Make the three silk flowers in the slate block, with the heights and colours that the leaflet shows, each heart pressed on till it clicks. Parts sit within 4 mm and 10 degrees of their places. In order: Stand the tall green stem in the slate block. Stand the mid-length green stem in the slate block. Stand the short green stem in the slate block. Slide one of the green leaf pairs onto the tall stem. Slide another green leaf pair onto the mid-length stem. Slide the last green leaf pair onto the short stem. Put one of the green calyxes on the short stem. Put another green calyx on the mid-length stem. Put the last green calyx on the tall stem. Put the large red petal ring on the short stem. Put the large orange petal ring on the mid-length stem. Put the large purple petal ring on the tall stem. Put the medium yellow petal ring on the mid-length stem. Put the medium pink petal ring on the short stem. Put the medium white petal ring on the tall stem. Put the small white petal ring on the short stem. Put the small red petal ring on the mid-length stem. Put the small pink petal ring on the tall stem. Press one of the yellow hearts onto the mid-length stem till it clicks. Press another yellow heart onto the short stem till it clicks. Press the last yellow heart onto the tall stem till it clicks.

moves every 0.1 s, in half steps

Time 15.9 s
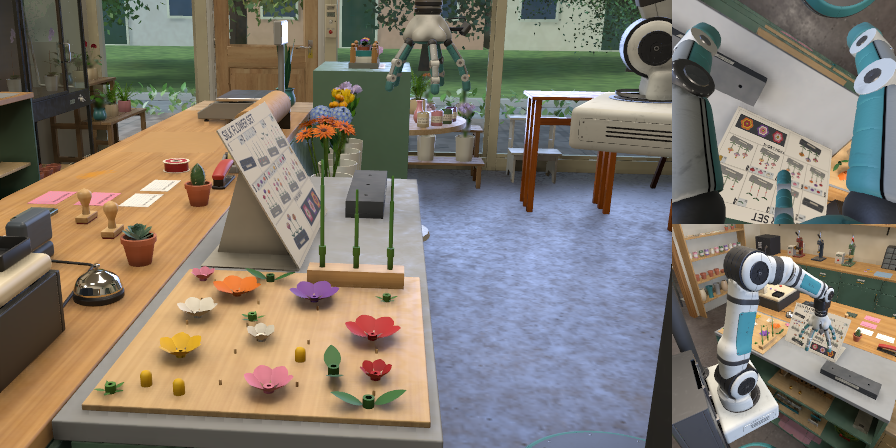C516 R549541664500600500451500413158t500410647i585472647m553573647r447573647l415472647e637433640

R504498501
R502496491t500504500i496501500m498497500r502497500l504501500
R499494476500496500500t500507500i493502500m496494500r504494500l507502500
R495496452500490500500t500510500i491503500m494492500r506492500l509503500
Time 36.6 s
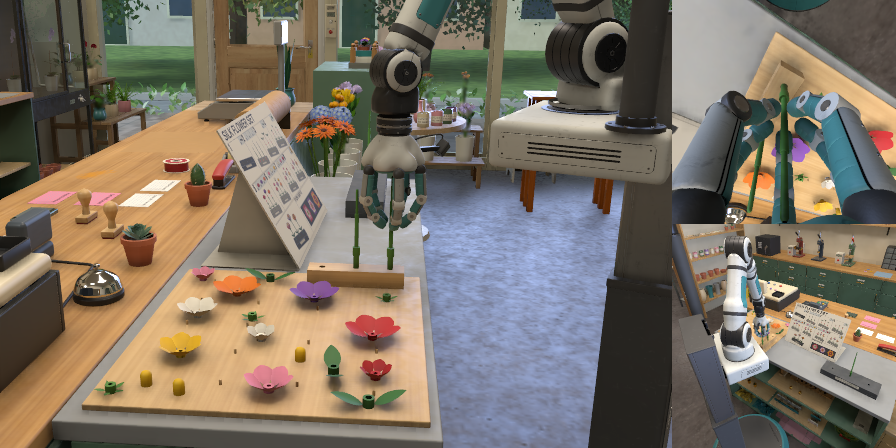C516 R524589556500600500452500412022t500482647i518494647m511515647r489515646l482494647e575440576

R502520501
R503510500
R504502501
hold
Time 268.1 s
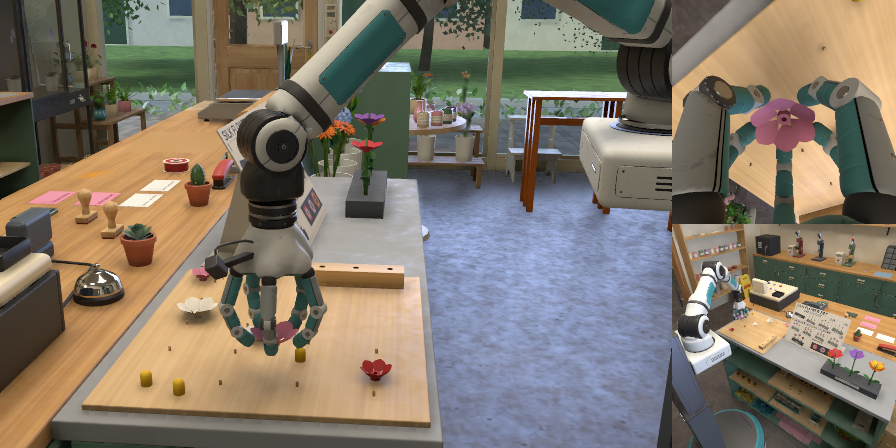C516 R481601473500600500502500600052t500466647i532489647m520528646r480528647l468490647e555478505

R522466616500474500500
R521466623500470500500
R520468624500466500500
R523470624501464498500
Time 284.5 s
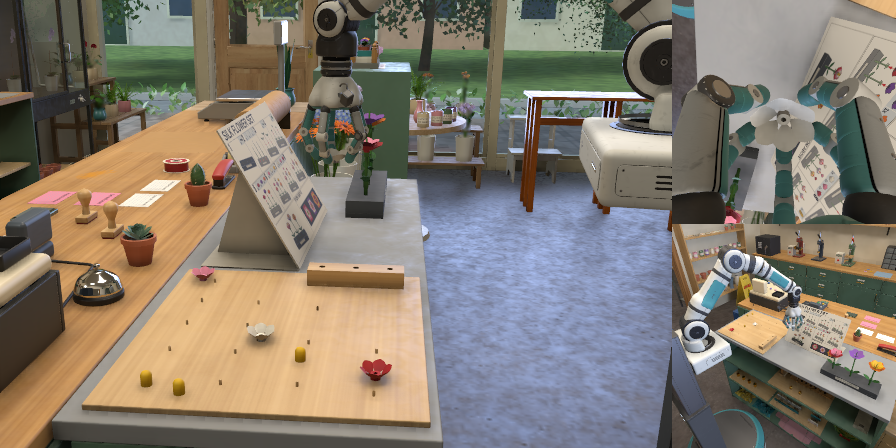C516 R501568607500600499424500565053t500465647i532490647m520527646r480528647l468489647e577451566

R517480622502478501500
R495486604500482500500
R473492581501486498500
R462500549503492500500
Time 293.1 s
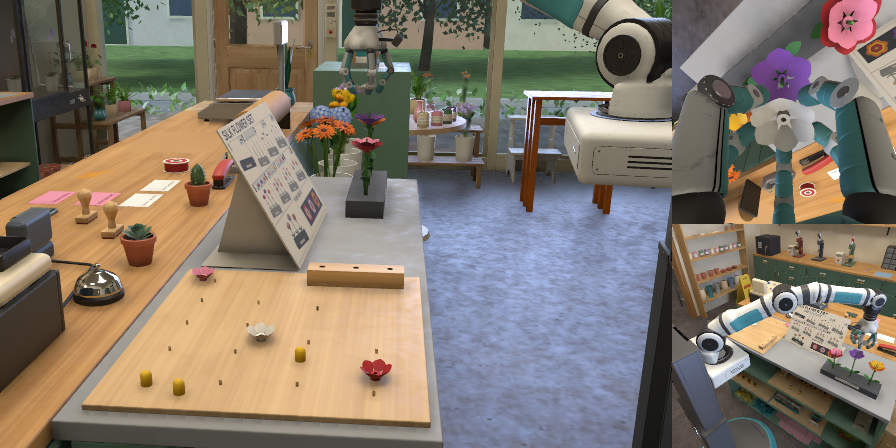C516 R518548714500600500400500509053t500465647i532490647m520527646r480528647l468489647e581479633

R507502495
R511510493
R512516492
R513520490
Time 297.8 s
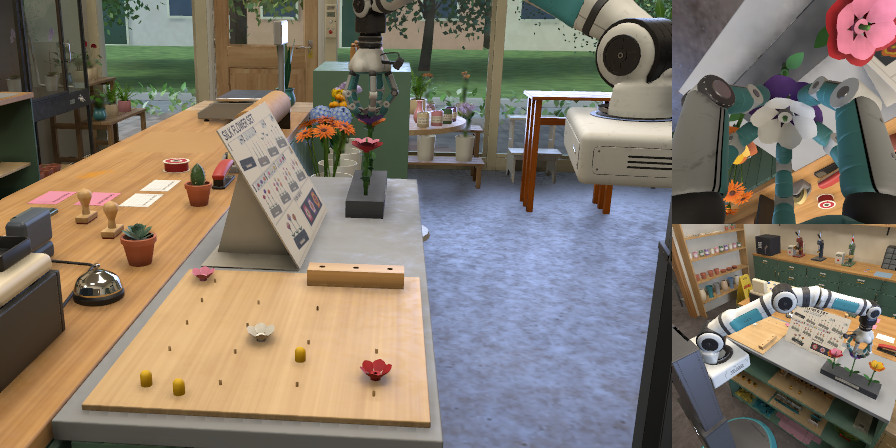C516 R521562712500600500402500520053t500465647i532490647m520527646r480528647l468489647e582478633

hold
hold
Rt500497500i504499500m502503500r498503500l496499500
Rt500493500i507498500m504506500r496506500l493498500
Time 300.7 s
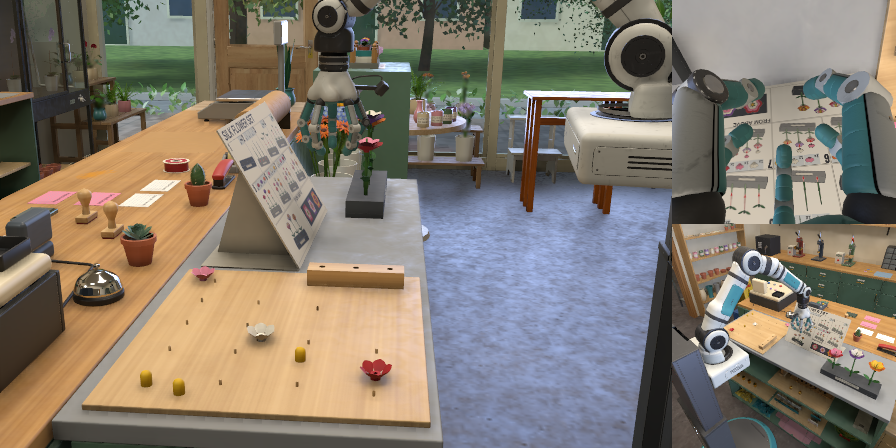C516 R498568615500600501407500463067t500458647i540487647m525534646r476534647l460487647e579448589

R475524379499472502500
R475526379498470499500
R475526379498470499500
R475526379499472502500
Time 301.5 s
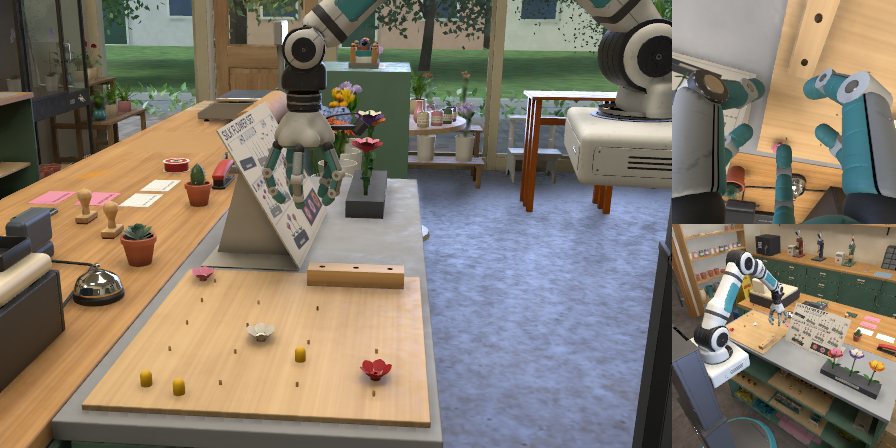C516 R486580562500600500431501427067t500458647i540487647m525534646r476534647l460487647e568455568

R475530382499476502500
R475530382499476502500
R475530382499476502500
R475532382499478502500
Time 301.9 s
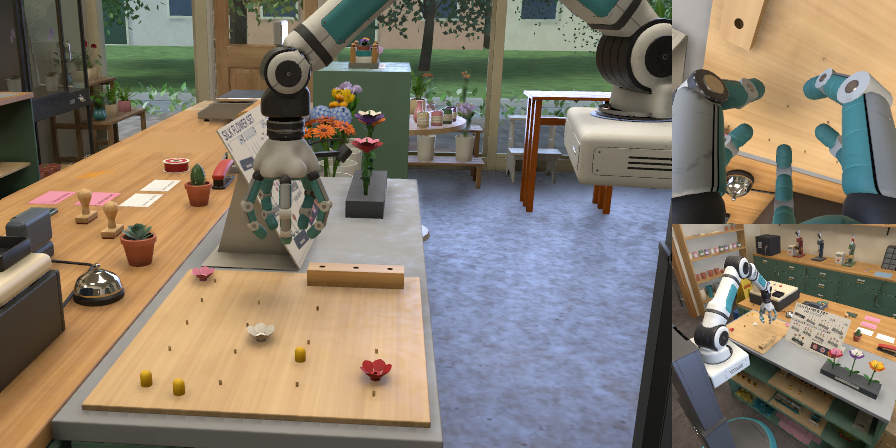C516 R480588535500600501446501416067t500458647i540487647m525534646r476534647l460487647e561464556

R475534382499480502500
R475538382497482500500
R475540385497484500500
R477540391499486502500
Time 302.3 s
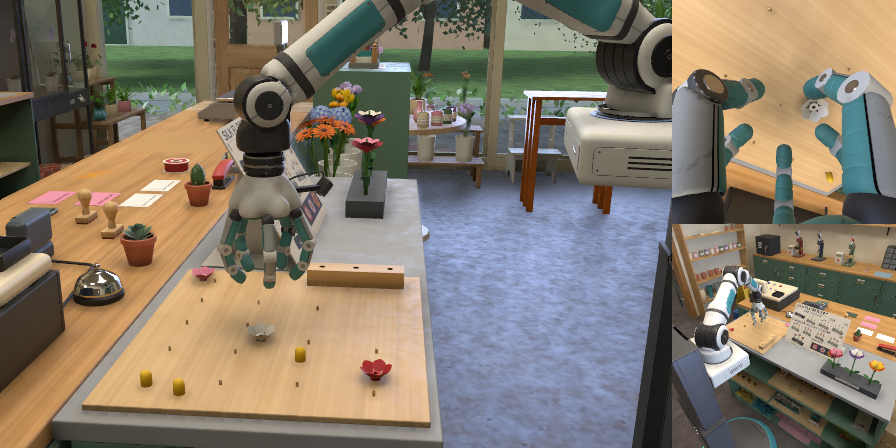C516 R474597509501600500457500410067t500458647i540487647m525534646r476534647l460487647e556479543

R482540405499488502500
R488536436
R495528465499496502500
R497514487
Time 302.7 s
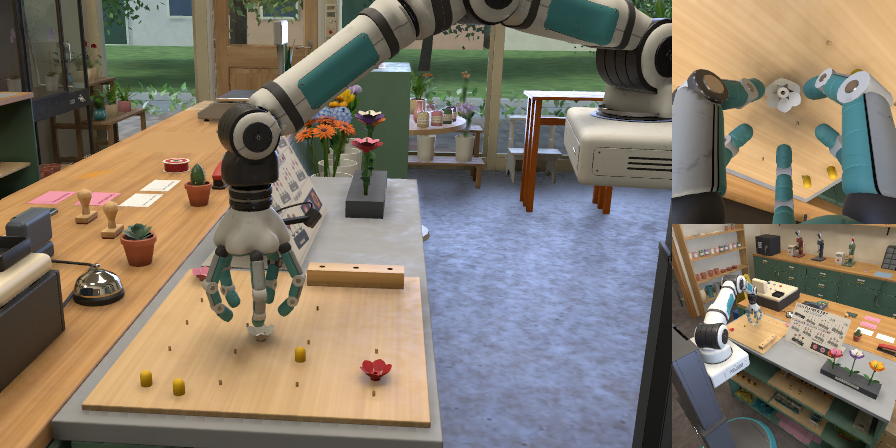C516 R471604497500600500462501408067t500458647i540487647m525534646r476534647l460487647e553493535

hold
hold
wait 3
R503498503
R505498504
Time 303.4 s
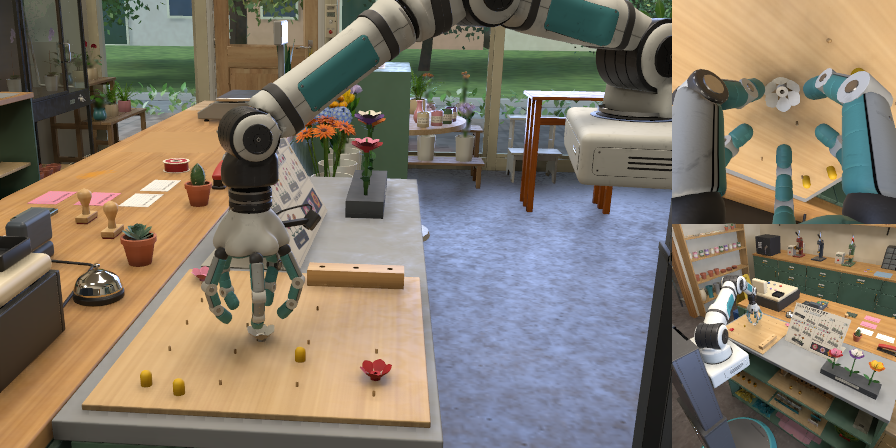C516 R471604497500600500462500408067t500458647i540487647m525534646r476534647l460487647e553494535

hold
hold
hold
R508504506t500503500i497501500m498498500r502497500l504501500
R512510510t500505500i495502500m497496500r503496500l506502500
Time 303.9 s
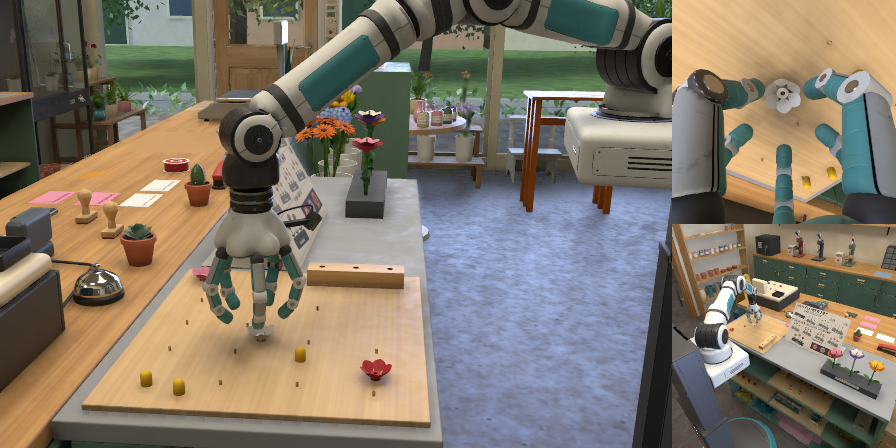C516 R471605497500600500462500408067t500459647i540487647m524533646r476533647l461487647e553493535

R514514511t500505500r503496500
R511518509t500505500i495502500m497496500r503496500l506502500
R506524505t500504500i495501500m497496500r503496500
R505528504t500505498i494502498m496495498r504495498l507502497
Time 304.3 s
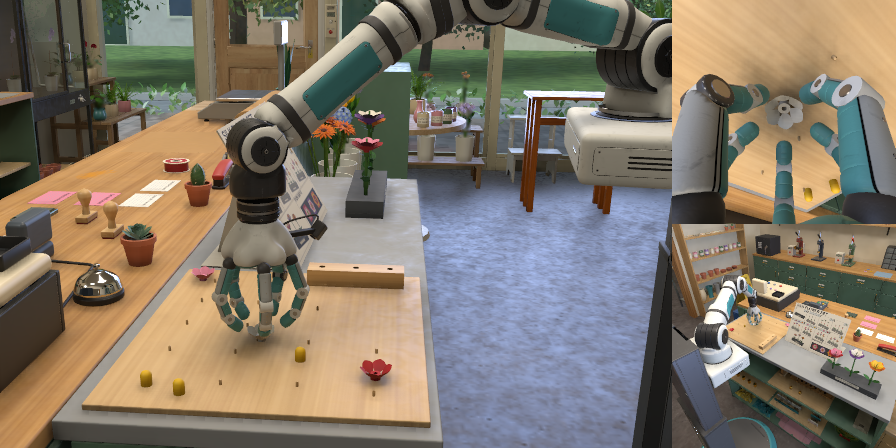C516 R473609499500600500462500408056t500465647i534489647m521529646r479529647l467489647e553494535

R503526503t500513495i482506493m489485493r511485493l518506492
R502518501t500501500i499500500m500499500r500499500l501500500
R502508501t500504499i493502498m496494498r504494498l506502498
Rt500493503i506498503m504505503r495506503l492498503
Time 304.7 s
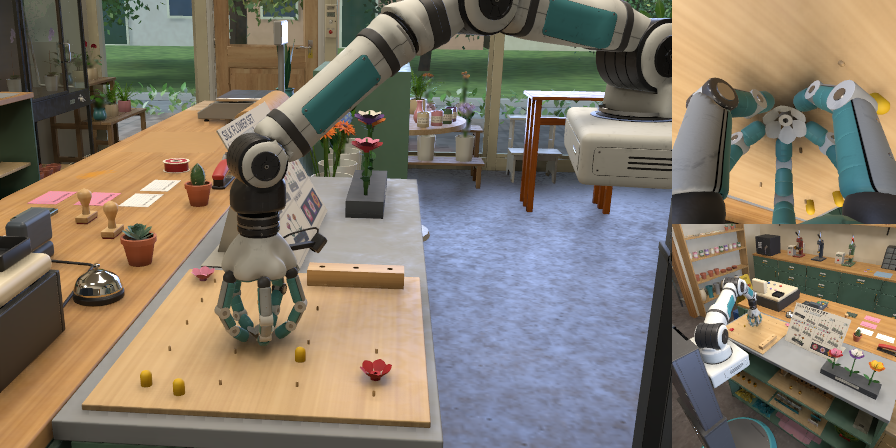C516 R473614499500600500462500408041t500471645i527491645m517523645r484522645l474491645e552497535

Rt500496502i505499502m503504502r497505502l494498502
Rr496505502
hold
hold
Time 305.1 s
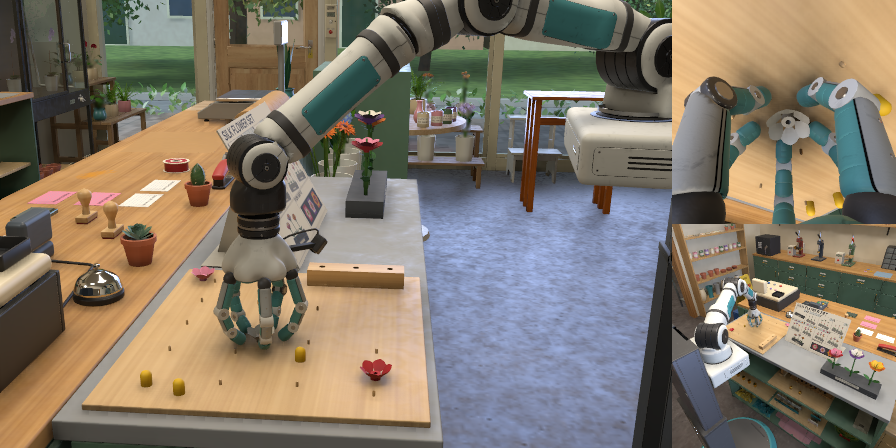C516 R473614499500600500462500408050t500467647i531490647m519526646r481526646l469490647e552497535

R504498498
R504498495
hold
hold
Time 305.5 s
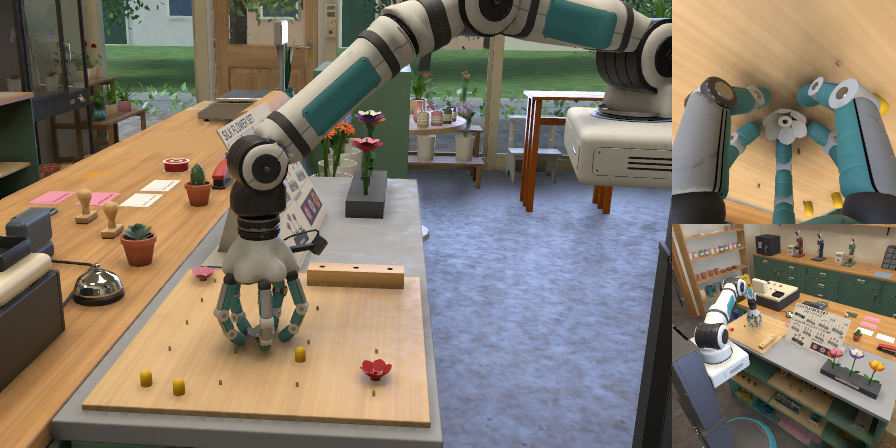C516 R473614498500600500462500408050t500467647i532490647m519526646r480526646l468490647e552497535

hold
Rt500504500i496501500m498498500r502498500l503501500
Rt500506500i495501500m497496500r503497500l505502500
Rt500506500r503496500
Rt500504500i495502500m497496500r503496500l505502500
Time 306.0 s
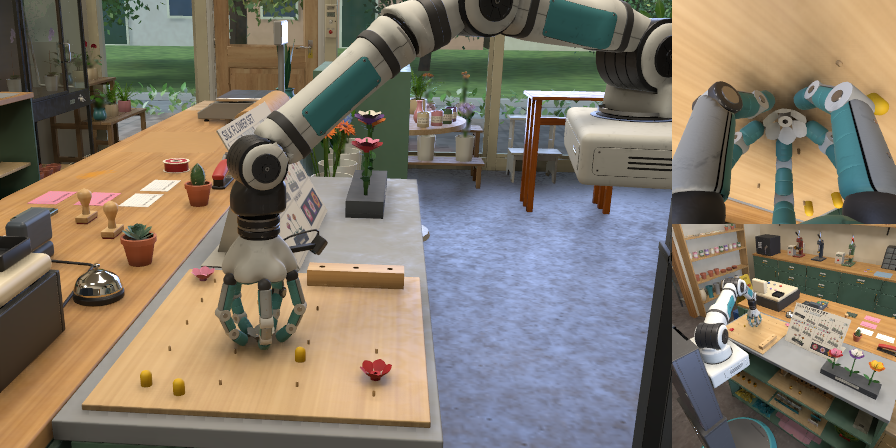C516 R473614498500600500462500408041t500473647i527491647m517523646r483523646l473491647e552497535

Rt500502499i498501499m499499499r501499499l502501499
Rt500505498i493502498m496495498r504495498l506502498
R504496501t500501500i499500500m499499500r501498500l502500500
R504492501t500503499i496501499m498497499r502497499l504501499
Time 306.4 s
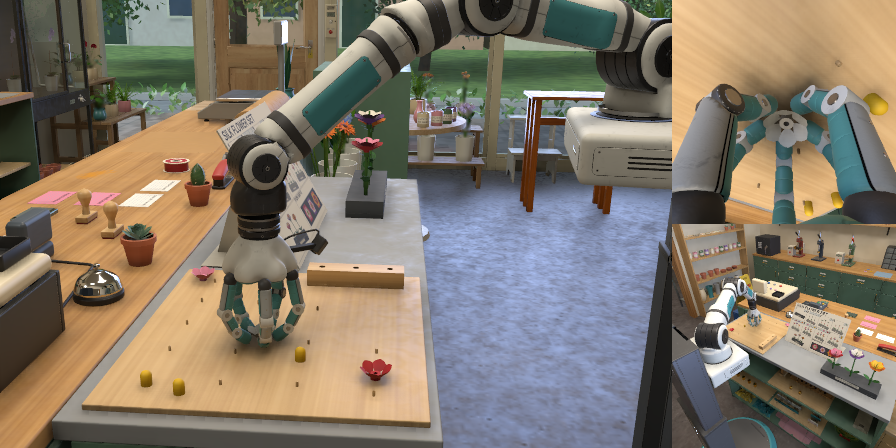C516 R473614498500600500462500408033t500476646i523492646m515520646r486520646l477492646e552497535

R502484501t500503499i496501498m498497498r502497498l504501498
R502478501t500499501i501500501m500500501r500501501l499500501
R503472503t500497501
R503468503
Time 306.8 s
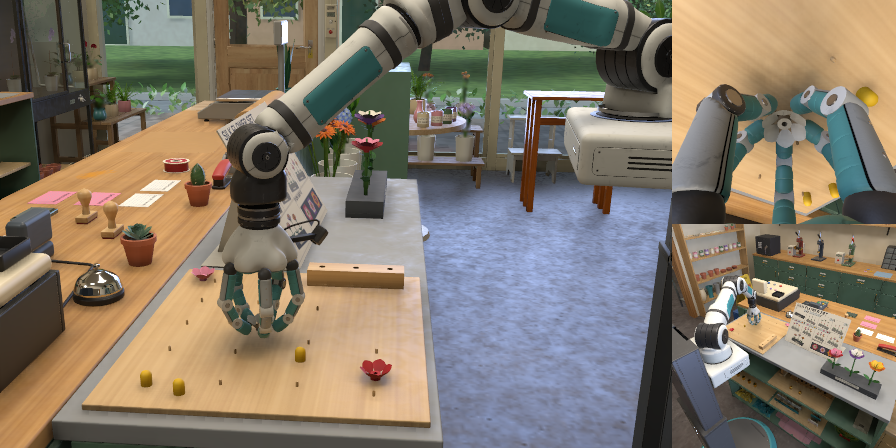C516 R473609498500600500462500408034t500475646i523493646m514520646r486520646l477492646e553494535

R502466501
R502472501
R502480501
hold
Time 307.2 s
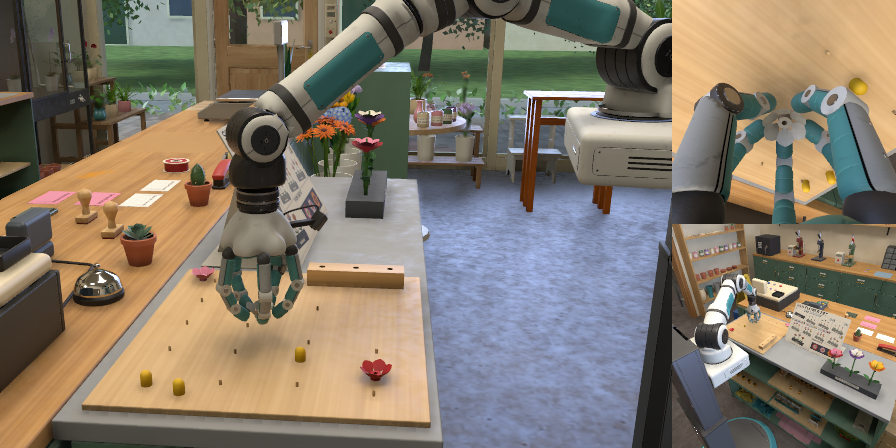C516 R473605498500600500462500408035t500474646i524492647m515520647r485521647l476492647e554491536

hold
R504498501
hold
hold
R506488518
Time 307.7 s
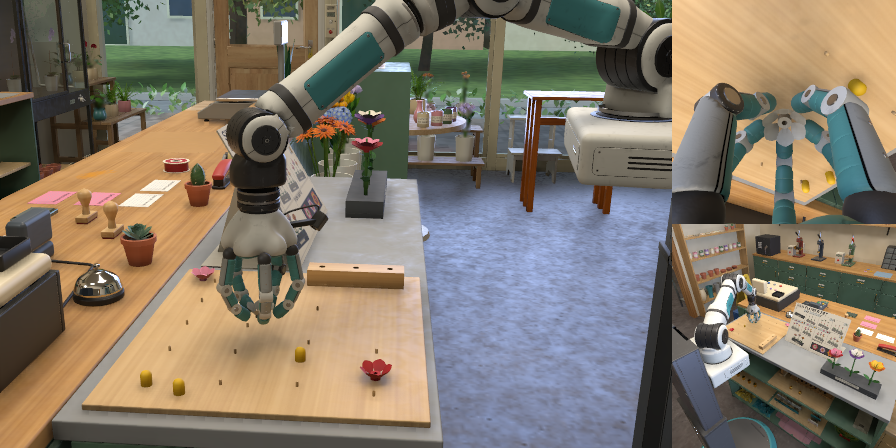C516 R473605498500600500462500408035t500474646i524492647m515520647r485521647l476492647e554490535

R511478540500504500500
R517468571500508500500
R523466596500510500500
R526464611500514500500
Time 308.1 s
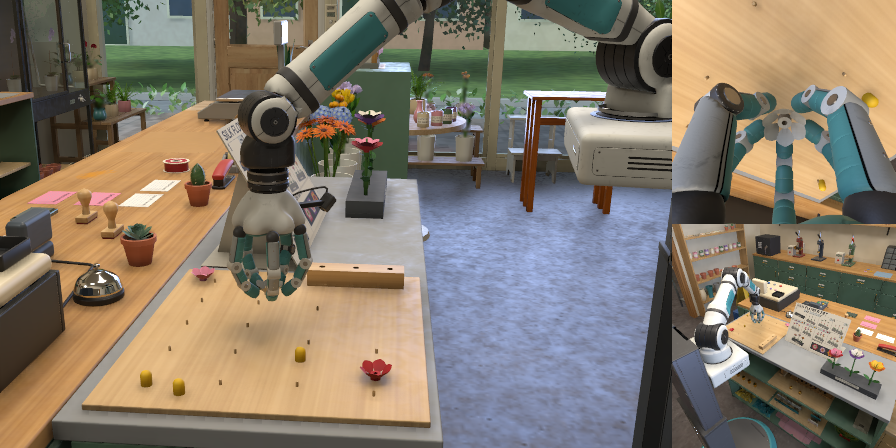C516 R476599512500600500457500410035t500474646i524492647m515520647r485521647l476492647e556479542

R529464616500518500500
R531464621500518500500
R531466621501520498500
R531468621501522498500
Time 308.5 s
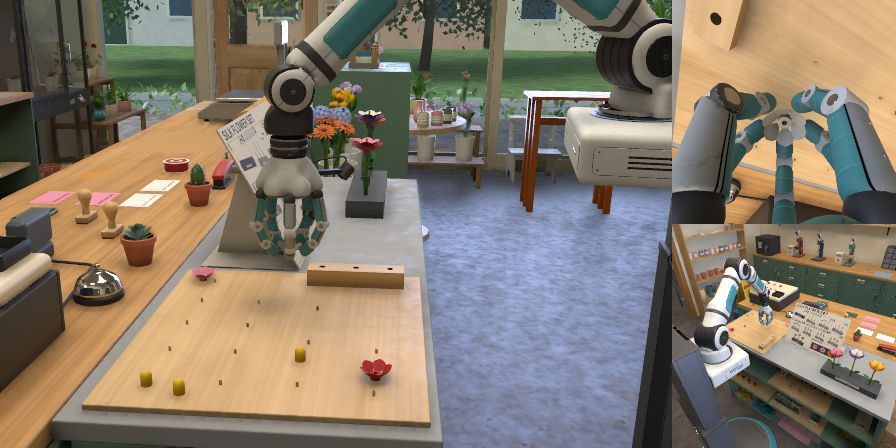C516 R482592537500600500445499416035t500474646i524492647m515520647r485521647l476492647e561466555

R528468621500524500500
R528468621500526500500
R530470622501526498500
R531470621501526498500
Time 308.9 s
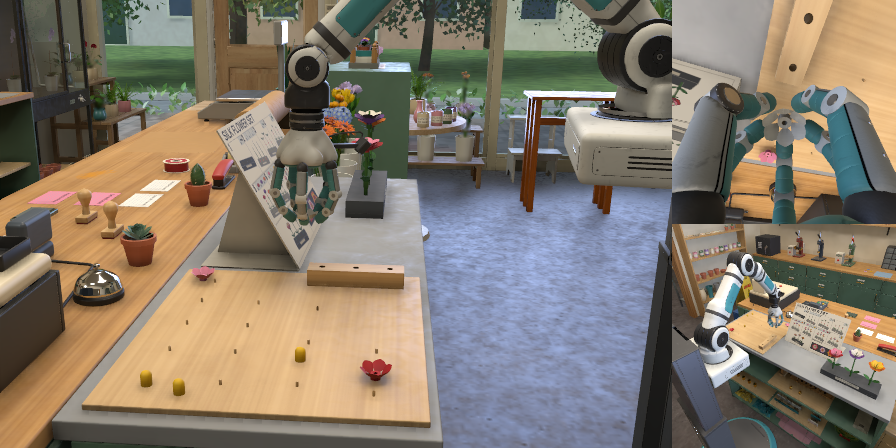C516 R488586563500600499430499428035t500474646i524492647m515520647r485521647l476492647e566457568

R531470621501528498500
R530472622501530498500
R528472621503528500500
R531472621503528500500
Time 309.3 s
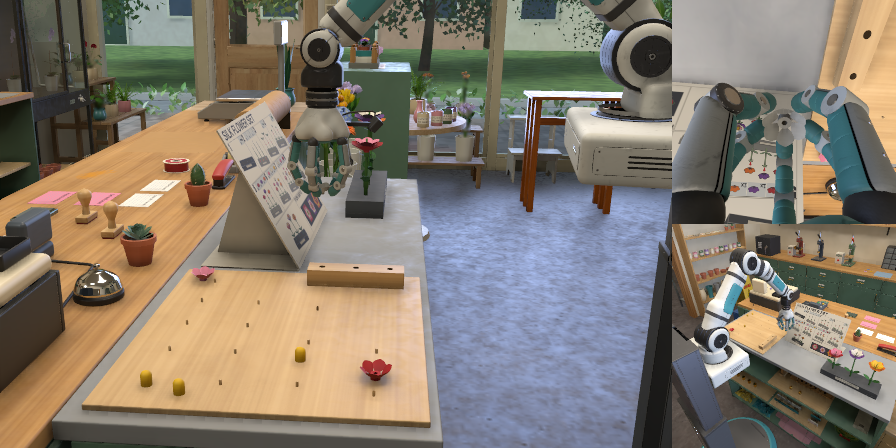C516 R494581586500600499418500443035t500474646i524492647m515520647r485521647l476492647e572452579

R531470621500528500500
R530472622500528500500
R530474622500528500500
R530474622501528498500
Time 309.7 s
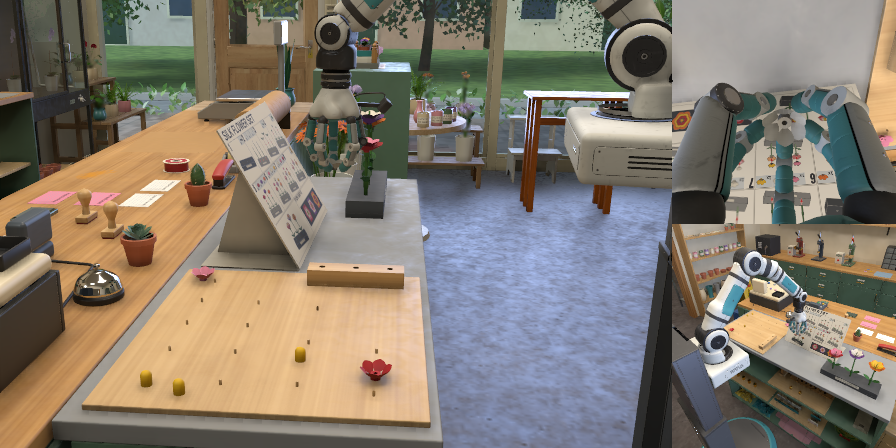C516 R501574616500600499407499464035t500474646i524492647m515520647r485521647l476492647e577450590

R530474622501526498500
R530474622503526500500
R528474621502524501500
R529476619500522500500
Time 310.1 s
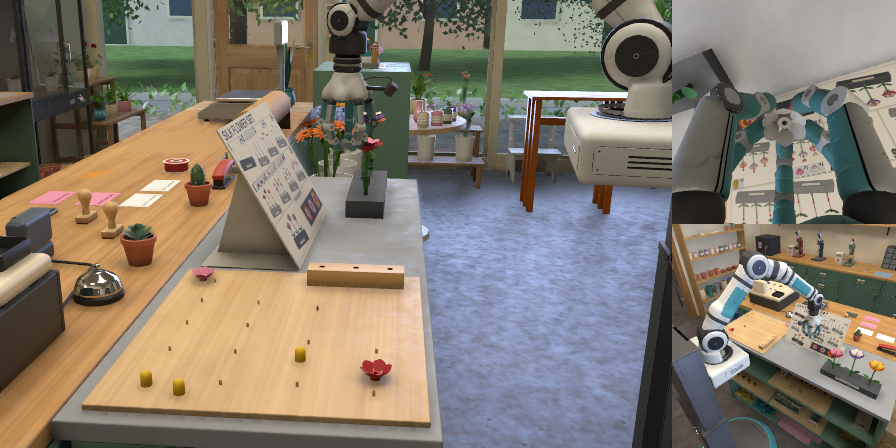C516 R506569642500600499402500482035t500474646i524492647m515520647r485521647l476492647e581450600

R531476621501522498500
R530476622501520498500
R529478619502516501500
R527482612502514501500
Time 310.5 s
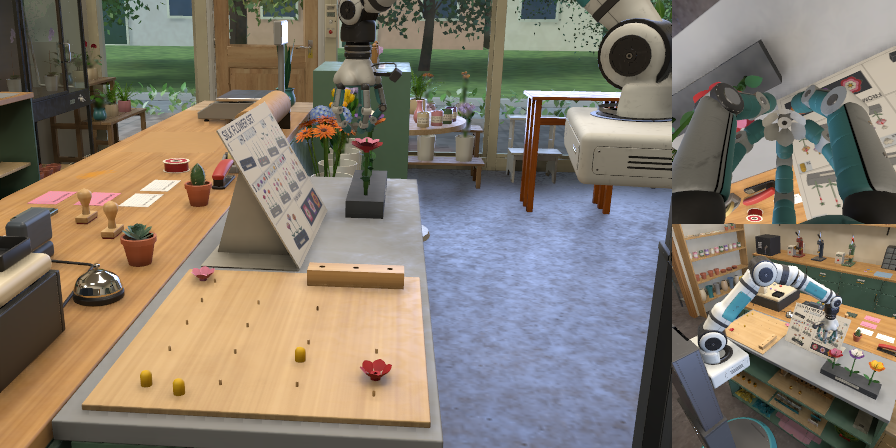C516 R513564669500600499400500497035t500474646i524492647m515520647r485521647l476492647e583455611

R526486601501512498500
R520494573501508498500
R513500544
R506502518502502501500
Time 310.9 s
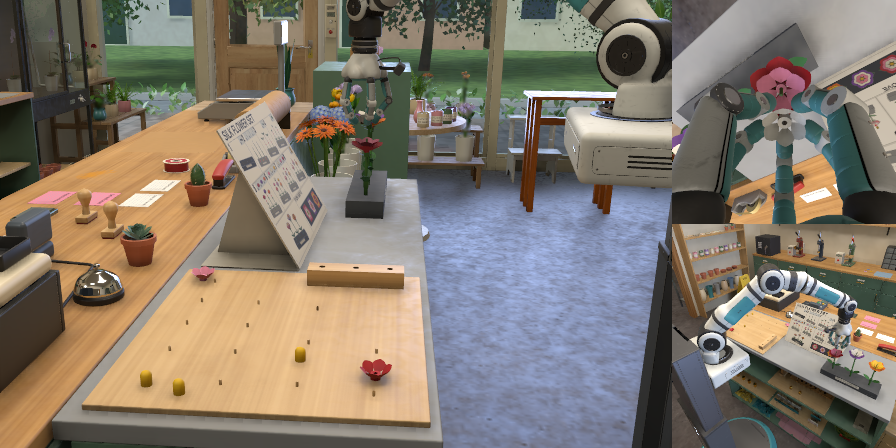C516 R517563686500600499400500503035t500474646i524492647m515520647r485521647l476492647e583461619

hold
hold
hold
hold
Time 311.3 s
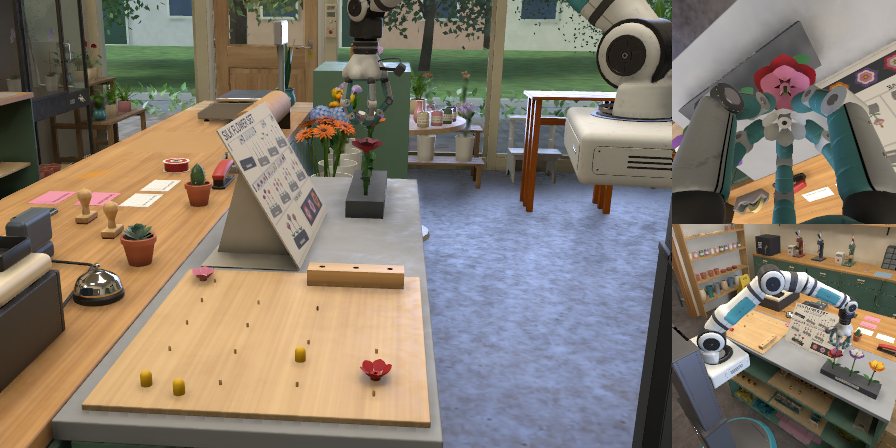C516 R517563686500600500400500504035t500474646i524492647m515520647r485521647l476492647e583461619

hold
hold
R501498496
hold
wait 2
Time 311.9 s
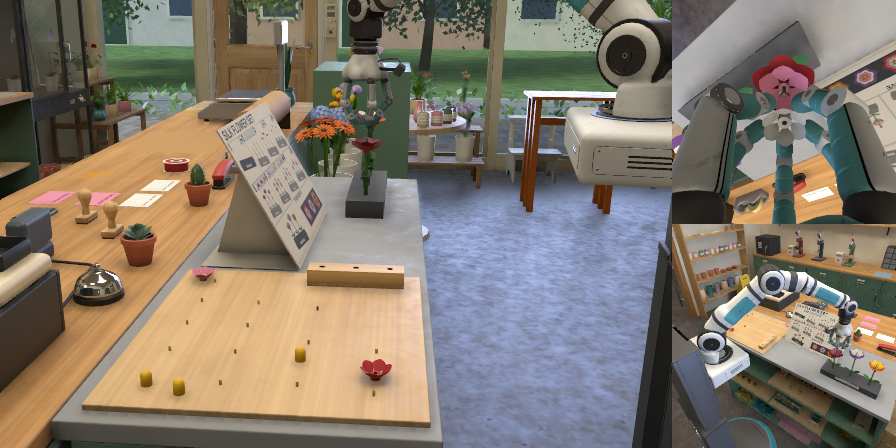C516 R517563686500600500400500504035t500474646i524492647m515520647r485521647l476492647e583461619

R507504495
R512514492
R513522490
R512526492
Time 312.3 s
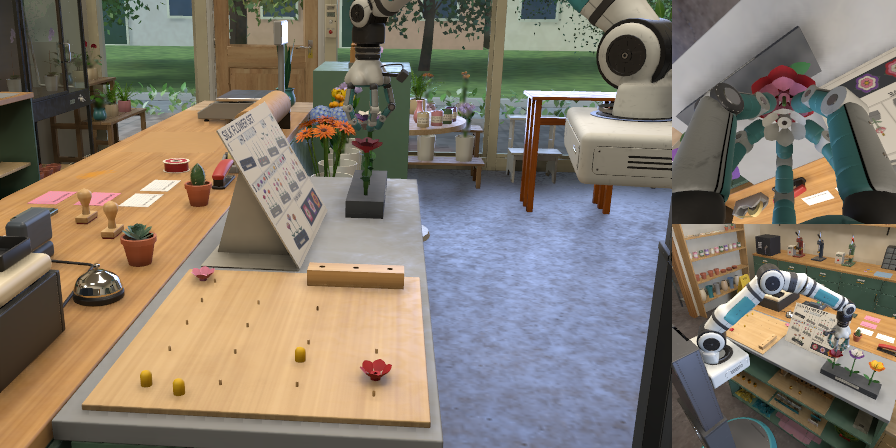C516 R518567685500600500400500504035t500474646i524492647m515520647r485521647l476492647e583460619

R507524495
R504518498
R501514498
R501512498
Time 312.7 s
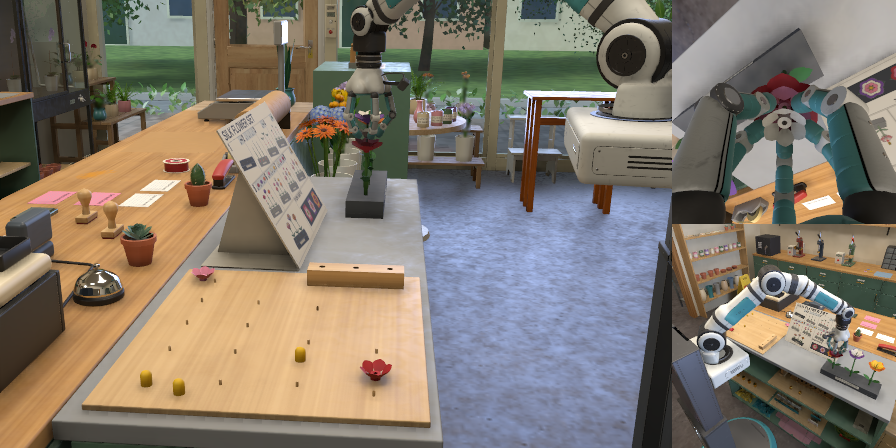C516 R519572684500600500400500504035t500474646i524492647m515520647r485521647l476492647e582462620

R501508498
R503504500
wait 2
R501498498
hold
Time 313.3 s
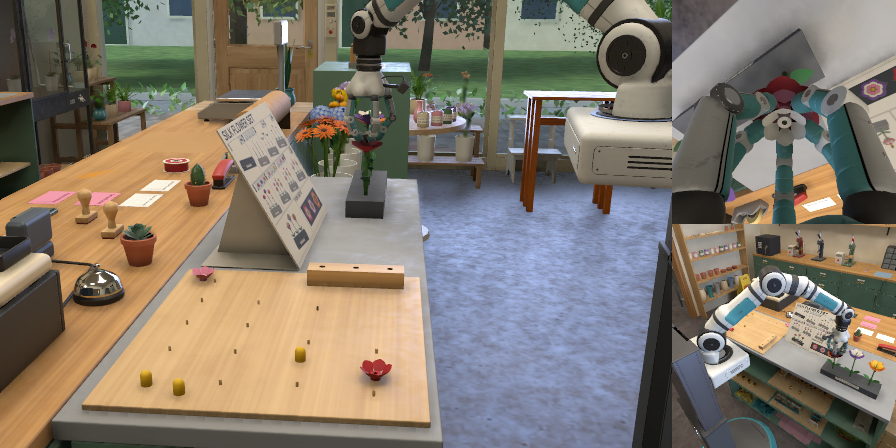C516 R519573684500600500400500504035t500474646i524492647m515520647r485521647l476492647e582462620

Rt500499500i502499500m501502500r499501500l498499500
Rt500495500i505498500m503504500r497504500l495498500
Rt500494500i506498500m504505500r496505500l494498500
hold
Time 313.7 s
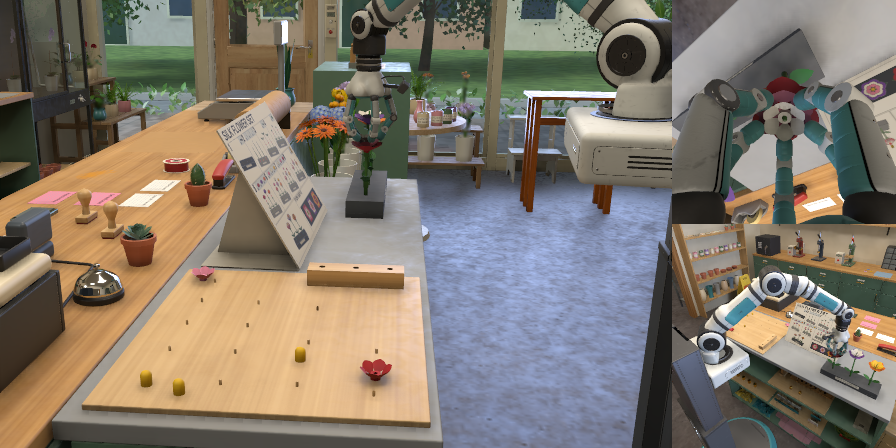C516 R519573684500600500400500504044t500470646i528491647m517524647r483524647l472491647e582462620

Ri503499500l497499500
Ri503499500l497499500
hold
Ri501500500l499500500
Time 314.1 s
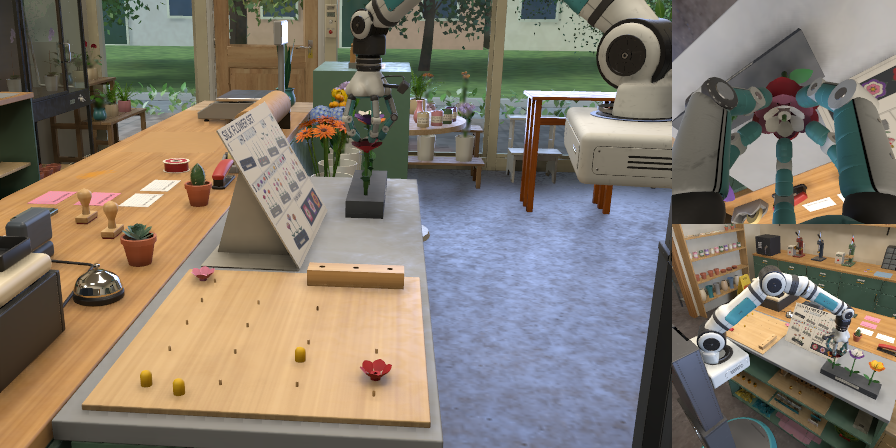C516 R519573684500600500400500504047t500468646i531490647m518525647r482526647l469490646e582462620

hold
hold
R503482497t500499500i501500500m501501500r499501500l499500500
R502466494
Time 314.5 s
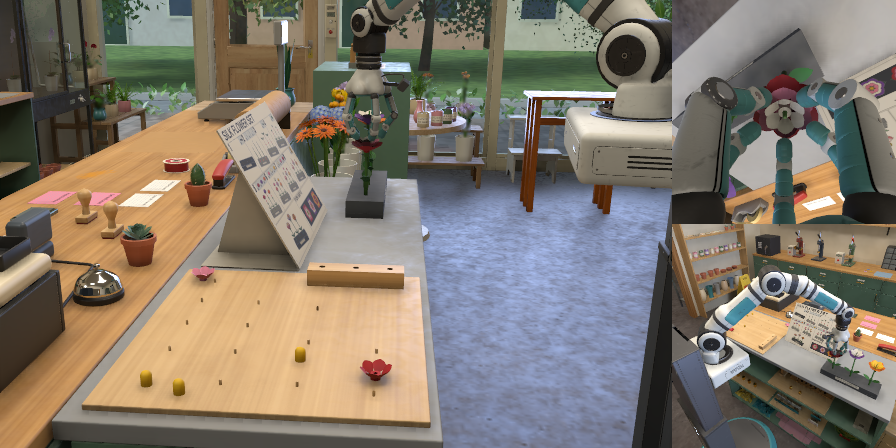C516 R519570684500600500400500504048t500468646i531490647m519526647r481526647l469490646e582462620

R497464475t500499500
R492474447500498500500
R484486412
R480494386500498500500
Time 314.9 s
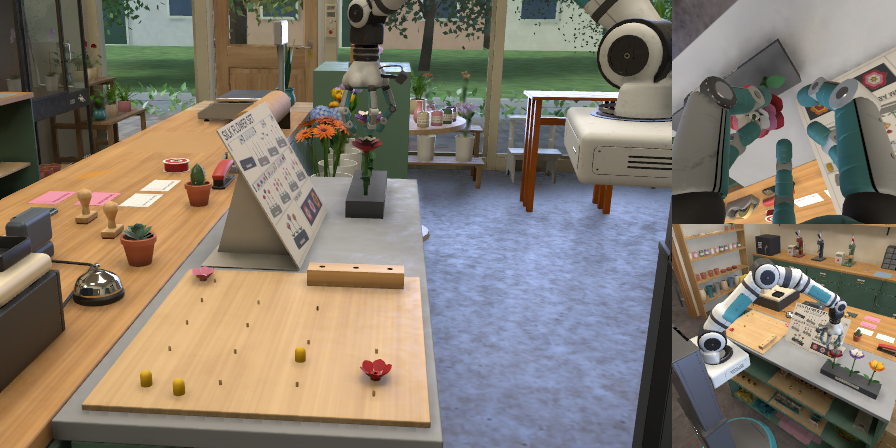C516 R516566671500600500400500503050t500467646i532490647m519526647r481527647l468490646e584456613

R477502370500498500500
R476508367500498500500
R475512369498496499500
R474514370
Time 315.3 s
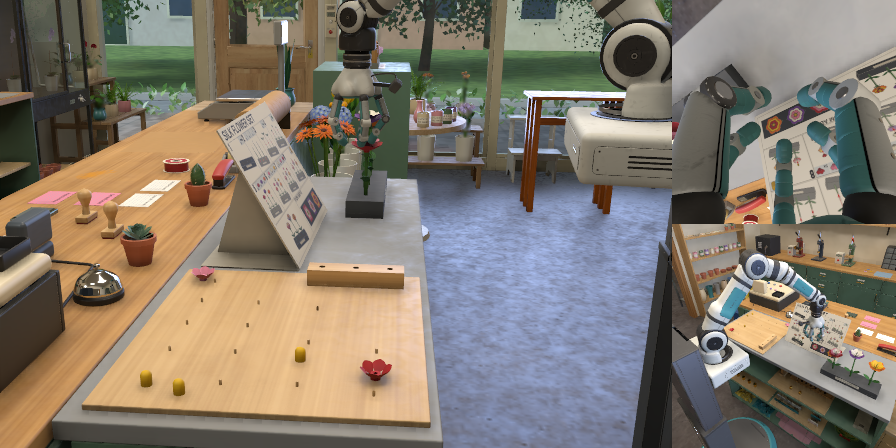C516 R510569642501600500400501500050t500467646i532490647m519526647r481527647l468490646e583449600

R474516370499496502500
R474518370499496502500
R474518370499496502500
R471520371497496500500
